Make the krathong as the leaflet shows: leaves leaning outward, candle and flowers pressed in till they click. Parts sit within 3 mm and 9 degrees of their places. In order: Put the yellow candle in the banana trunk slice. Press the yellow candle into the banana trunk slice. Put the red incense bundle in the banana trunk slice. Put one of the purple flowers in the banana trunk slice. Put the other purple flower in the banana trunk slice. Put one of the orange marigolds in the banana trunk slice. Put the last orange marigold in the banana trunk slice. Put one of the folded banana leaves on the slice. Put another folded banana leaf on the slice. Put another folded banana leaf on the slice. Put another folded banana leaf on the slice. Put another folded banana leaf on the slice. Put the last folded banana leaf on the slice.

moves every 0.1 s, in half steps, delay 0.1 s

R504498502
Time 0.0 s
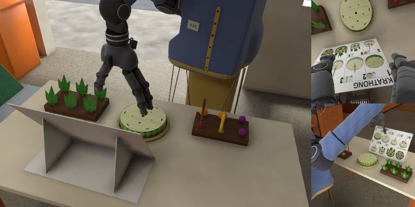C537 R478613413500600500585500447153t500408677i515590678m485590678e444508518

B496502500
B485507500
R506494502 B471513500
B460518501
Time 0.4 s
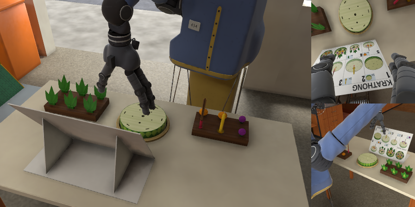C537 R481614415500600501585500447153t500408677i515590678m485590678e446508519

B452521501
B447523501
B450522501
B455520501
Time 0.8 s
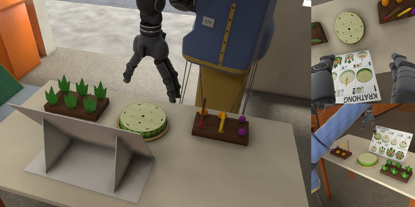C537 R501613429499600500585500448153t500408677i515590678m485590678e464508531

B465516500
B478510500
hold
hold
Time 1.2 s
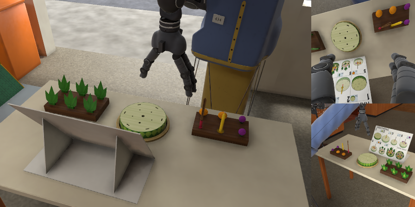C537 R513613436499600500585500448153t500408677i515590678m485590678e478508540

hold
hold
hold
R518492504500496500500t500506500i500494500m500494500
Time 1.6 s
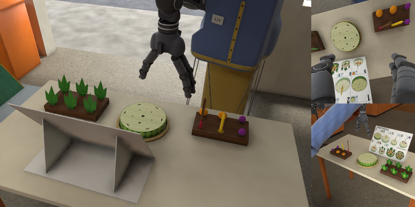C537 R512613436500600500585500448153t500408677i515590678m485590678e478508540

R528494503502492496500t500512500i500488500m500488500
R546508505504484494500t500511500i500489500m500489500
R564524509504476492500t500510499i500490499m500490499
R578538510506468490500t500507499i500490499m500490499
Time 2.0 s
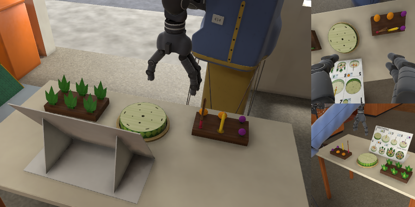C537 R517614437502600501588499453138t500419677i515579679m485579679e479508539

R584544512508466488500t500506500i500489500m500489500e517526464
R588548510510466488500t500506500i500488500m500488500e523526459
R586548510510464488500t500507500i500487500m500487500e527528455
R584548510510464488500t500508500i500488500m500488500e533530451
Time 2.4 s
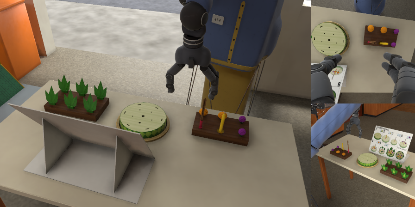C537 R537625439509599510598493479115t500428677i515565678m485565678e483513532

R584548510510466490500t500508500i500488500m500488500e541530451
R586548510510466490500t500508500i500488500m500488500e551528447
R584548510510466492500t500509500i500488500m500488500
R578546510510466492500t500509500i500488500m500488500
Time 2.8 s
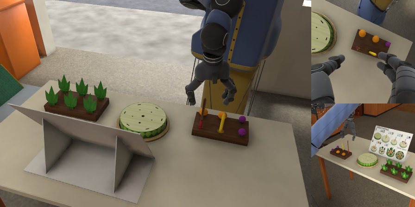C537 R553634441513597519599487501094t500436677i515552678m485552678e492518521

R568544509510470494500t500510500i500488500m500488500
R548536507508480496500t500509500i500488500m500488500
R528526505504490498500t500511500i500488500m500488500
R512512504t500512500i500488500m500488500
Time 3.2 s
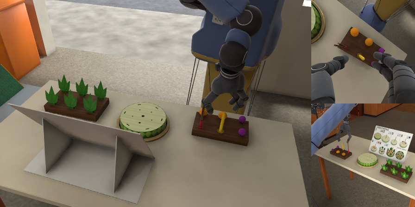C537 R567645442512595529596481522066t500449677i515537678m485537678e504522512

Rt500512500i500495500m500495500
Rt500512500i500495500m500495500
Rt500512500i500497500m500497500
Rt500508500i500499500m500499500
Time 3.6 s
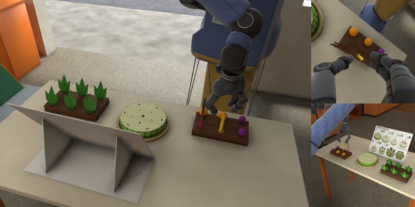C537 R568646443512595529596481523043t500463677i515528678m485528678e505524511

Rt500506498i500493498m500493498
R504498502t500503500i500499500m500499500
R506498502t500507498i500495499m500495499
Rt500515496i500491497m500491497
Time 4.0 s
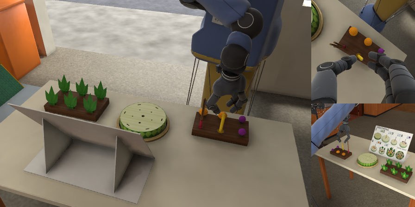C537 R568646443512595529596481523031t500471676i515524677m485524677e505524511

Rt500501500i500499500m500499500
Rt500497502i500504501m500504501
hold
R502500504
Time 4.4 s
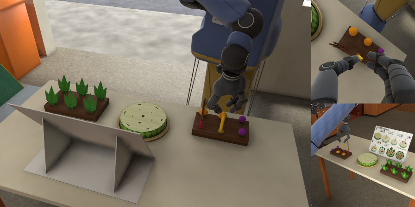C537 R568646443512595529596481523026t500475676i515523677m485523677e505524511

R502506508498498502500
R502516508496498502500
R502528508496500502500
R500538504496500502500
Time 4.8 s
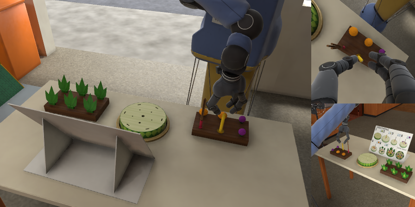C537 R568648444511595528595482524029t500473677i515525678m485525678e504524511

R500546502
R502548500e500530484
R502550500e502534482
R502546500e500532484
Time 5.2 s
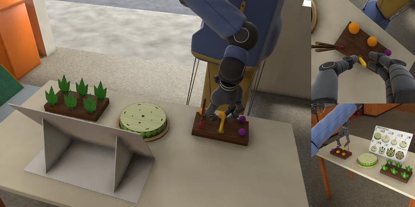C537 R568659444510596527596483524029t500473677i515525678m485525678e502530509

R502542500
R502534500
R502524500
R502514502
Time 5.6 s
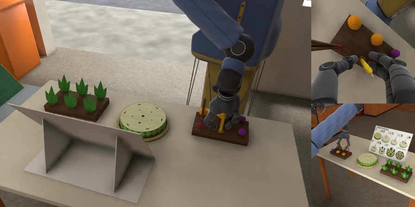C537 R568667444510596527596483524029t500473677i515525678m485525678e502536506

R502506502
hold
Rt500499500
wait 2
R504500500t500498501
R504500498
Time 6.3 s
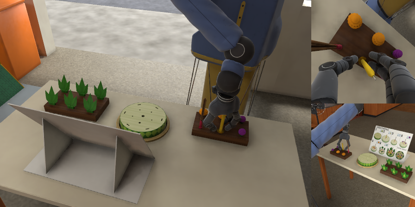C537 R568669444510596526596484524029t500474676i515525678m485525678e502537505

hold
Rt500497501
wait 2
Rt500498501m500485497
Rt500516499m500483495
Rt500515499m500484495
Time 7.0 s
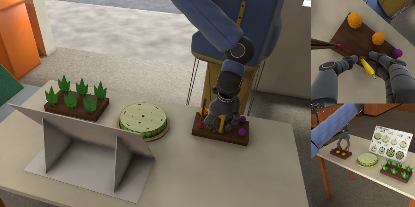C537 R568669443510596526596484524028t500474676i515525678m485523677e502537505

Rm500485495
Rt500506500m500486496
Rt500506499
Rm500488496
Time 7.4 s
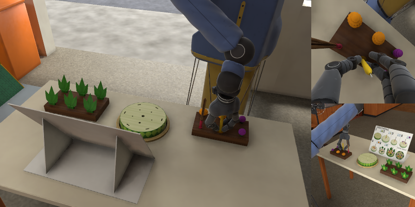C537 R568669443510596526596483524010t500485677i515525678m485509674e502537505

hold
Rm500490495
hold
hold
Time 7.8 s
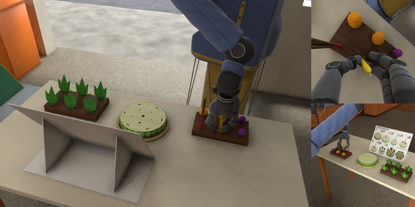C537 R568669443510596526596483524010t500484677i515525678m485509675e502537505

R502492502
R502484502
R504474502
R504468502
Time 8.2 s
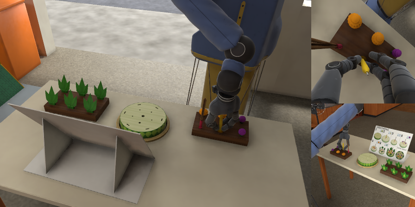C537 R568667443510596526596483524010t500484678i515525678m485508674e502536506

R502468500
R502472500
R502484500
hold
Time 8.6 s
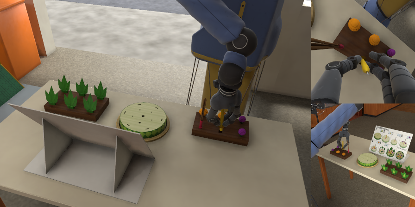C537 R568661443510596526596483524010t500484678i515525678m485508674e502533507

hold
hold
R496486494
R484476484
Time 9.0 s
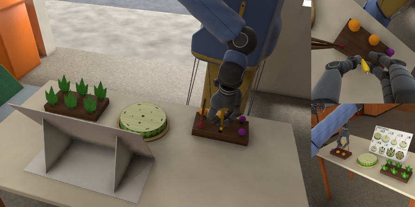C537 R568661443510596526596483524010t500484678i515525678m485508674e502532507

R465476467e514488500
R445486453e518494496
R425492454
R409494464
